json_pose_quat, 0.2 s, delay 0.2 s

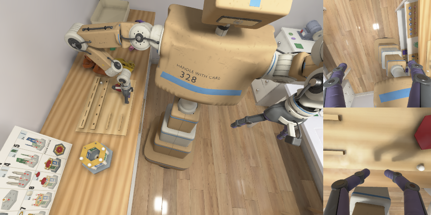R 34 -394 67, -1 0 -100, -98 -18 1, 30, tips 0 -23 146, 0 23 147. L 300 184 532, -1 0 -100, 0 -100 0, 126, tips 0 75 146, 0 -74 147. Base. Camera 559 -112 972, -50 -5 -86, -23 97 8
{"right": {"position": [0.034, -0.394, 0.067], "rotation": [0.004, 0.767, -0.641, -0.003], "gripper": 0.030, "thumb": [0.000, -0.023, 0.146], "index": [0.000, 0.023, 0.147]}, "left": {"position": [0.300, 0.184, 0.532], "rotation": [0.000, -1.000, -0.001, 0.003], "gripper": 0.126, "thumb": [0.000, 0.075, 0.146], "index": [0.000, -0.074, 0.147]}, "base": [0.000, 0.000, 0.000]}

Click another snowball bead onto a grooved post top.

{"right": {"position": [0.027, -0.395, 0.066], "rotation": [0.002, 0.767, -0.641, 0.000], "thumb": [0.000, -0.024, 0.146]}, "left": {"position": [0.290, 0.182, 0.534], "rotation": [0.001, -1.000, 0.000, -0.001]}, "base": [-0.088, -0.015, 0.004]}
